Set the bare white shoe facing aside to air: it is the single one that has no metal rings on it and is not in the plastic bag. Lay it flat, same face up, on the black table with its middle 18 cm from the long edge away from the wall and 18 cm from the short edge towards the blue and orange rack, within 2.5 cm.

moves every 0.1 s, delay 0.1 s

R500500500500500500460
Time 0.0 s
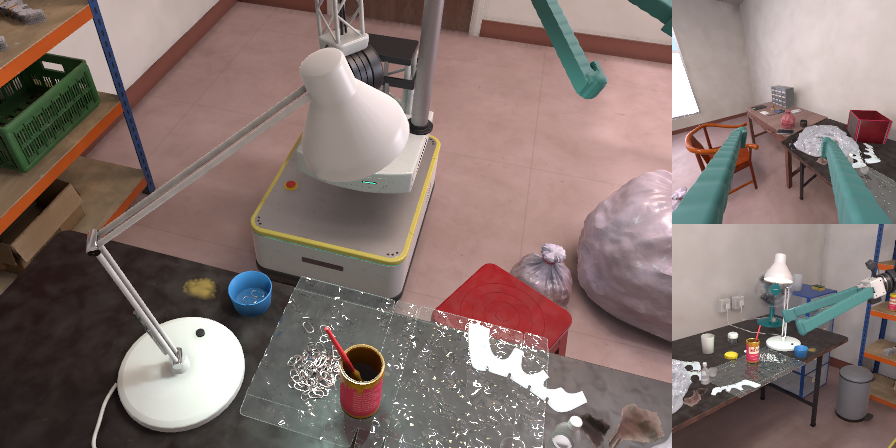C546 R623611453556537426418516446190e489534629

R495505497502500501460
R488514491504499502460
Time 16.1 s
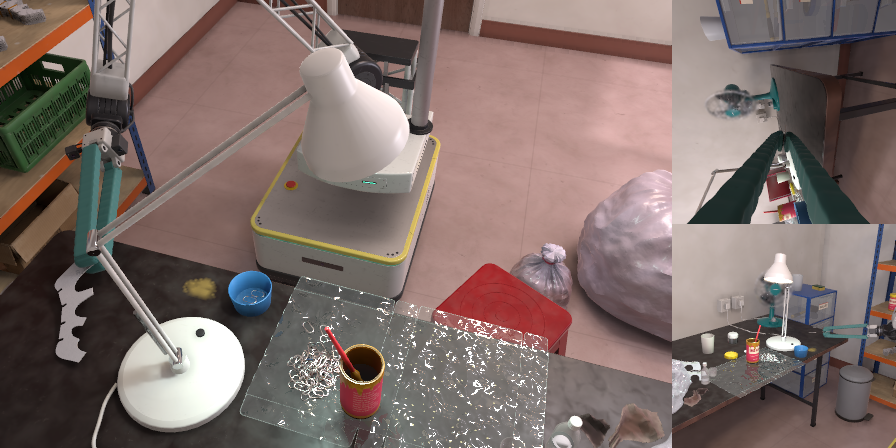C546 R384702424517515403527594520000e413568553

R500503499
hold
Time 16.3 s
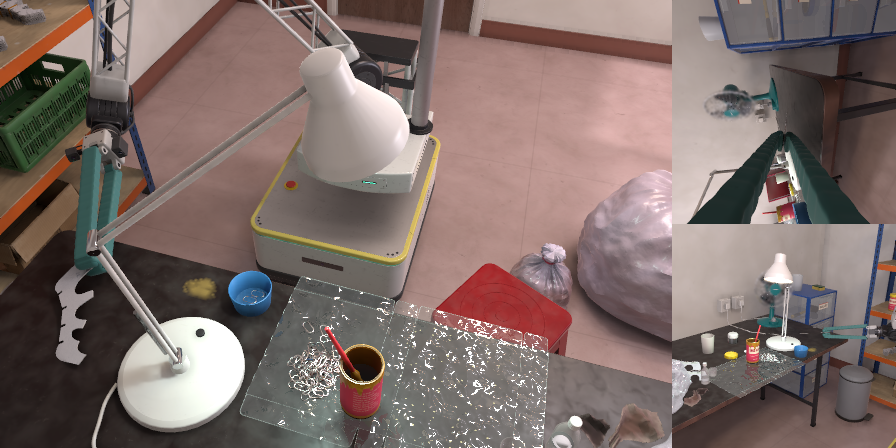C546 R384702424517516403527594520000e412569552

hold
hold
R500500500500500500512
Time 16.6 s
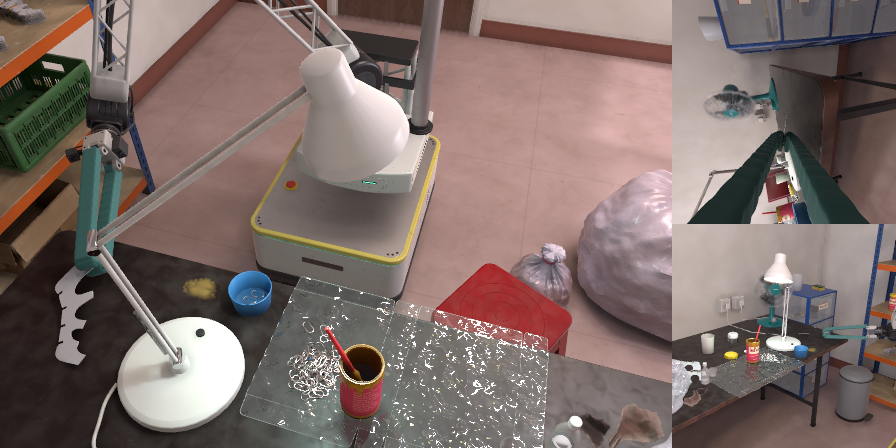C546 R384702424517516403527594520000e412569552

hold
hold
hold
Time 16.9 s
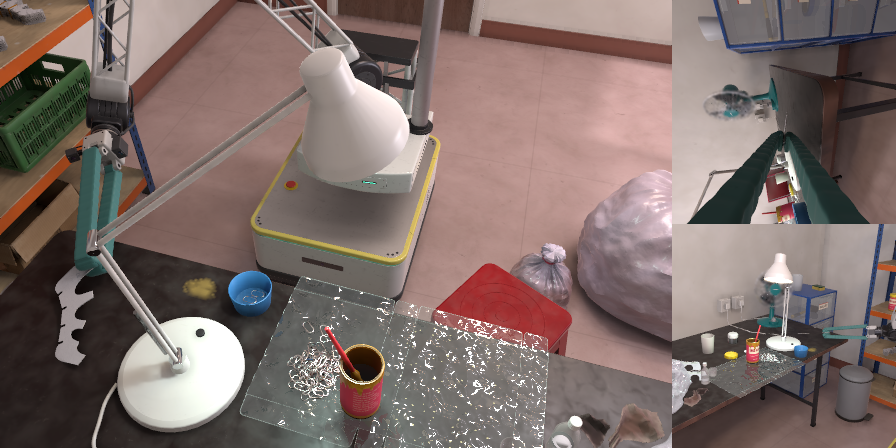C546 R384702424517516403527594520006e412569552

hold
hold
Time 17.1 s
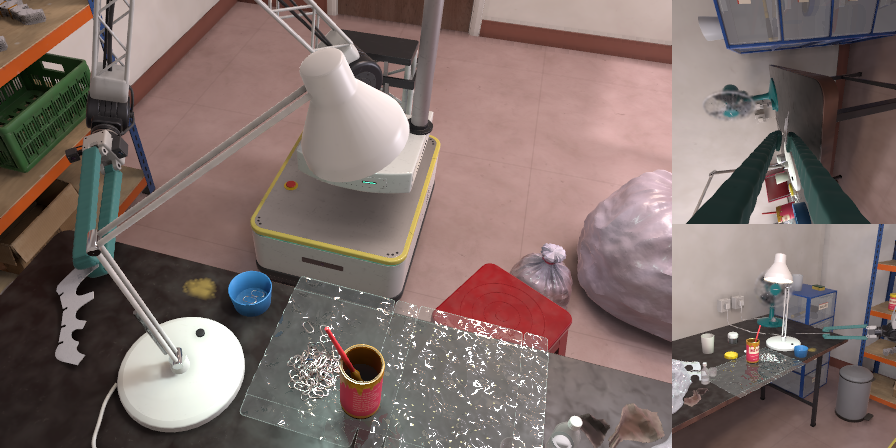C546 R384702424517516403527594520018e412569552

hold
hold
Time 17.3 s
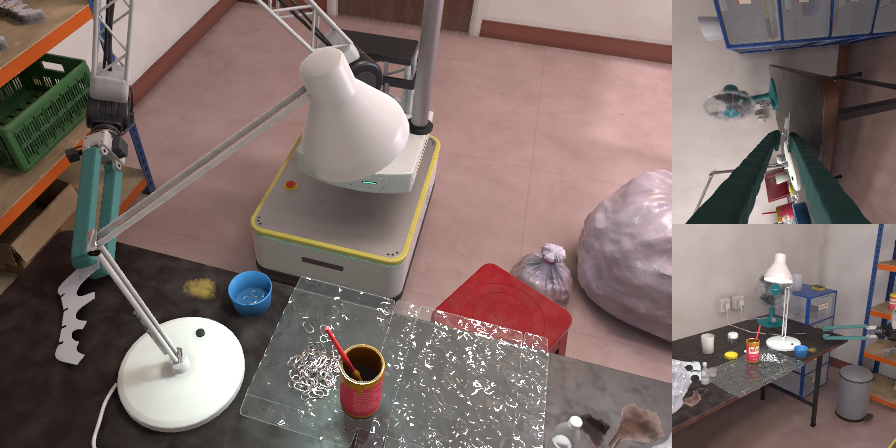C546 R384702424517516403527594520018e412569552

R500499500501500497500
R500499500502500491500
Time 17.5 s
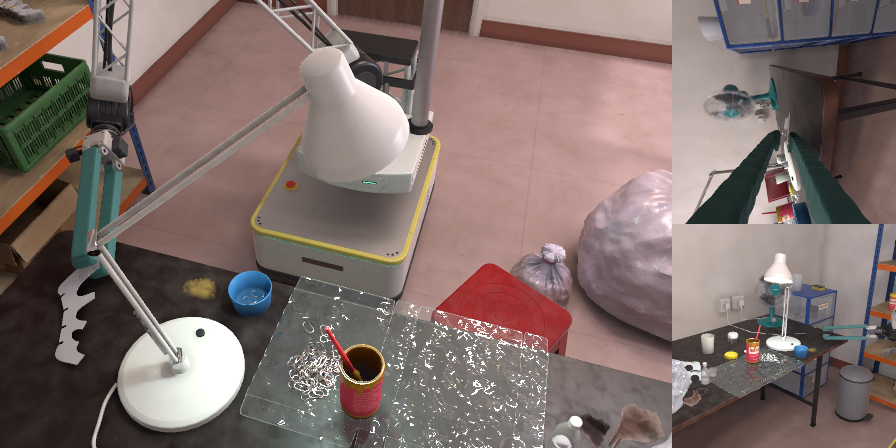C546 R383702424517516403529594520018e412569553

R500500500504500485500
R502501501505500483500
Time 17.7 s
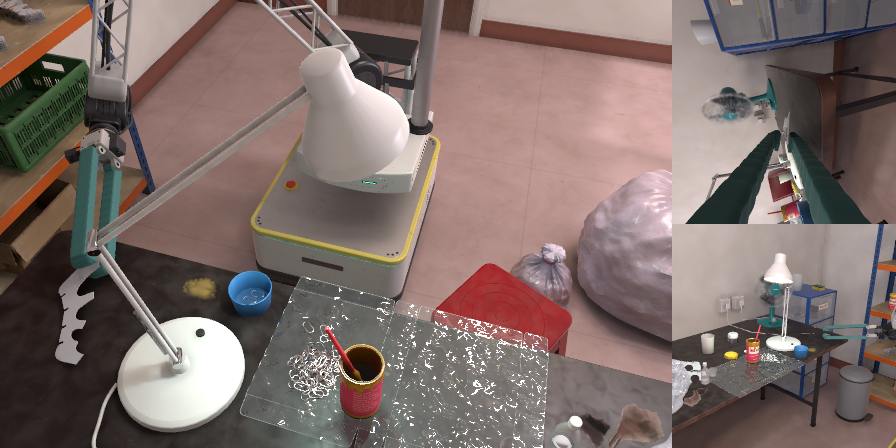C546 R383702424519517403539589523018e412569553

R505500502505500483500
R507501502504500485500
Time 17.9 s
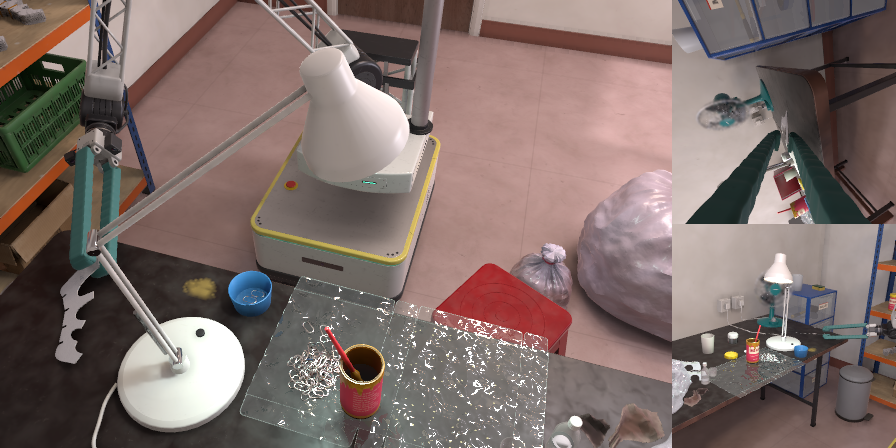C546 R385702424521518404552581527018e413568553

R509501502504500487500
R512501503503500491500
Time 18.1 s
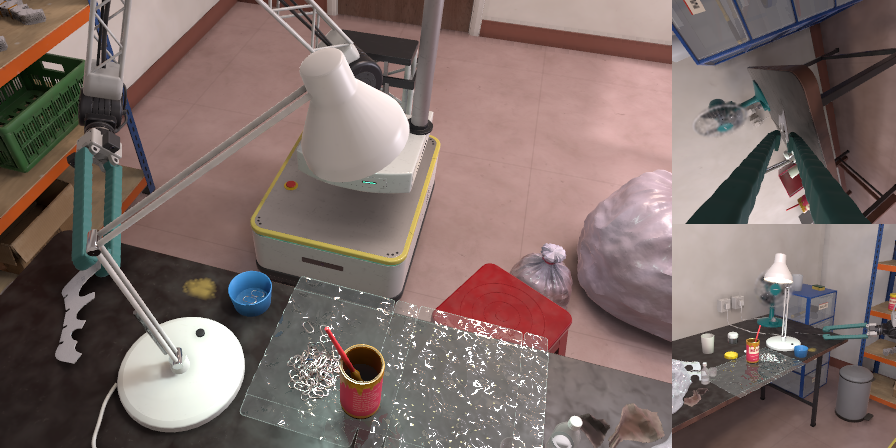C546 R386703424522518404558577528018e413568553

R514499505501500495500
R515498506
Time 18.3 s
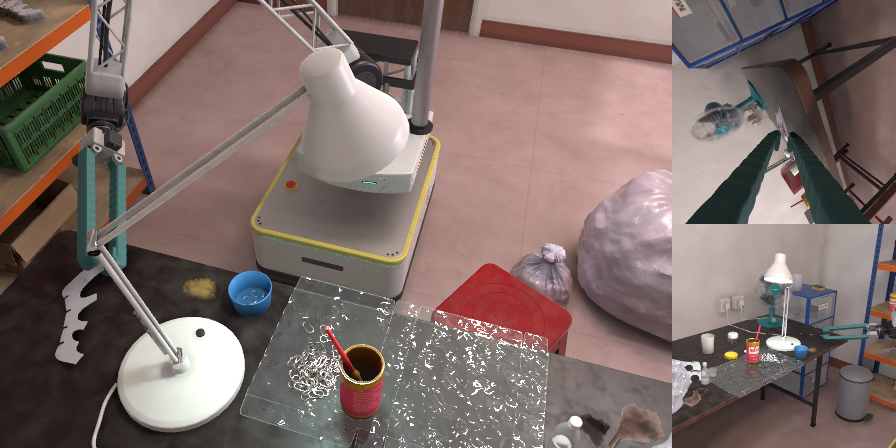C546 R390703426523518404561574529018e414567554

R516494508
R515485510
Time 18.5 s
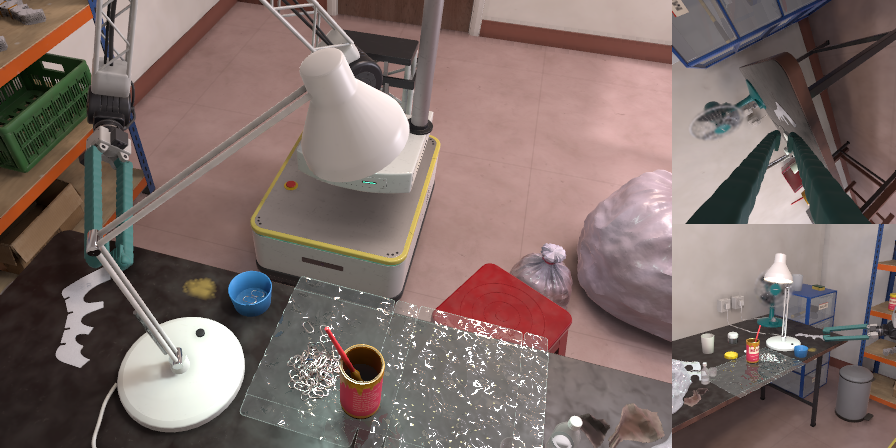C546 R392702427523518404561574528018e416566555

R513473512501499500540
R510462514501499500540
